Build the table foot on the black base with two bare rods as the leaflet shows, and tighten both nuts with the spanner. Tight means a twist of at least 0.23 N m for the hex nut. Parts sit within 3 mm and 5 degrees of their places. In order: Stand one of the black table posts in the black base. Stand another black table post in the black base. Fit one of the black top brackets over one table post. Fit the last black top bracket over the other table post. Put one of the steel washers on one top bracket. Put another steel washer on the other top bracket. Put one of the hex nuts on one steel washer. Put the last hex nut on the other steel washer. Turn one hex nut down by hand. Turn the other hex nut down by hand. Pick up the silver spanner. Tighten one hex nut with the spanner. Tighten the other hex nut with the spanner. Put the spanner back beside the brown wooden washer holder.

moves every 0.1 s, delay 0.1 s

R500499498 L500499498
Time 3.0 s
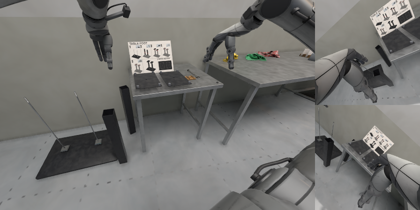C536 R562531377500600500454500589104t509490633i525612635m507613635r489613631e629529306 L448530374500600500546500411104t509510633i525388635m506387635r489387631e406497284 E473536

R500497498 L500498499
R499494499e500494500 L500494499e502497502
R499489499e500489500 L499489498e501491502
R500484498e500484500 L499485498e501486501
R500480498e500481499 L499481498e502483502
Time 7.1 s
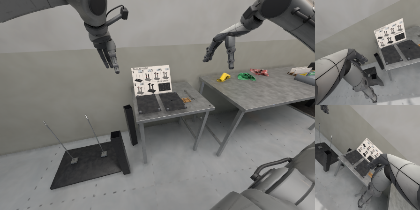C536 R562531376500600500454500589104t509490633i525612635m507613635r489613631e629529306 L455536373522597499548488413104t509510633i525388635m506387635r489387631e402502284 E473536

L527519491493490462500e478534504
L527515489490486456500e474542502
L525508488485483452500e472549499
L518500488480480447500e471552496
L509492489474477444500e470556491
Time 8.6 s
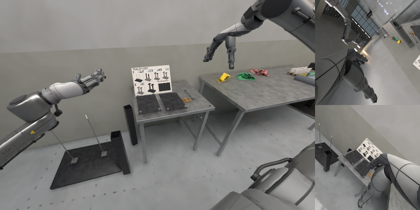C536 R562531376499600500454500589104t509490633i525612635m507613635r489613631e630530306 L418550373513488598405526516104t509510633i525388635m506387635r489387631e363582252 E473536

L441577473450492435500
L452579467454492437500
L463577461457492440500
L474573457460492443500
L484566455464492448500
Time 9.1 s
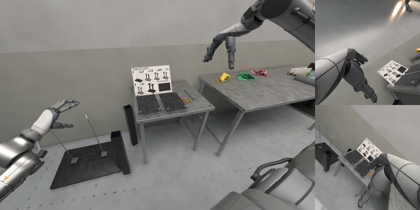C535 R562531377499600500454500589104t509490633i525612635m507613635r489613631e630530306 L392594356530553579488584448104t509510633i525388635m506387635r489387631e362602221 E473536

L491560455467493452500
L496551457470493458500
L500542461474493464500e507507466
L503534465478494470500e507505472
L504526471482496476500e505502478
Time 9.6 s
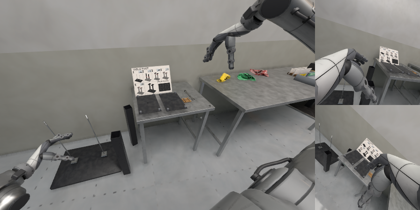C535 R562531377500600500454500589104t509490633i525612635m507613635r489613631e630530306 L391622333567550555548528417104t509510633i525388635m506387635r489387631e366609198 E473536

L504518478487497483500e502500484
L503511485491498489500e500499490
L501506492495499495500e499498496
Le499498500
hold
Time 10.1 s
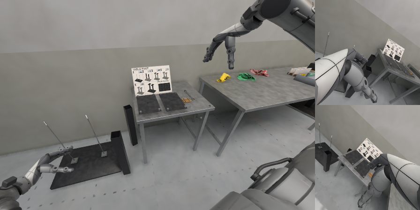C535 R562531377500600500454500589104t509490633i525612635m507613635r489613631e630529306 L393630325576542550555500417104t509510633i525388635m506387635r489387631e368609190 E473536

hold
hold
hold
L500498498
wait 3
R500499499
R501502501500501501500
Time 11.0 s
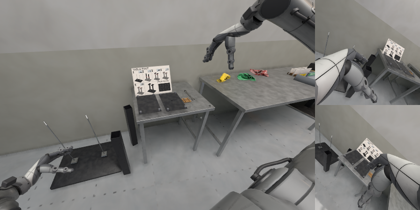C535 R562531377500600500454500589104t509490633i525612635m507613635r489613631e630530306 L393629325576543550555500416104t509510633i525388635m506387635r489387631e367609189 E473536

R503509504499503502500
R506518507497505503500e501517505
R507528511496506505500e501527508
R505537515495507506500e500534510
R501546517493509507500e498538511
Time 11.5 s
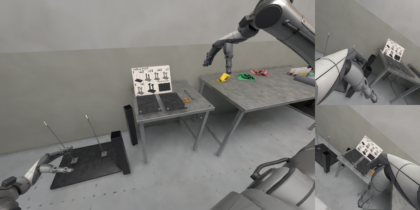C535 R564539381494600496460502592104t509490633i525612635m507613635r489613631e630537308 L393629325576543550555500416104t509510633i525388635m506387635r489387631e367609189 E473536

R494555518492510508500e494546515
R485563518491509508500e487552519
R473571518490508507500e480557522
R460576516489507505500e471556526
R447578512490505502500e463555528
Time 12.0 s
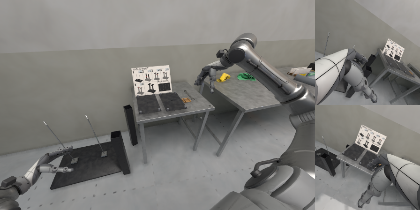C535 R557570390479596481475513596104t509490633i525612635m507613635r489613631e625563317 L393629325576543550555500416104t509510633i525388635m506387635r489387631e367609189 E473536

R435574507492502499500e455552529
R422569500494500497500e446548530
R410561493496498496500
R401553484499496496500 L500499498
R396544475502493495500
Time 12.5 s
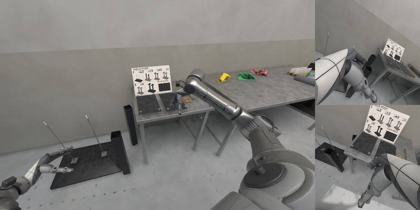C536 R520609392481592466478530593104t509490633i525612635m506613635r489613631e599589332 L393629324576543550555500416104t509510633i525388635m506387635r489387631e367609189 E473536

R395534467505491495500e426522521
R398525459508490496500e427514517
R405517453510490496500e429509512
R414511450512489497500e432505508
R423506450512489499500e438501504
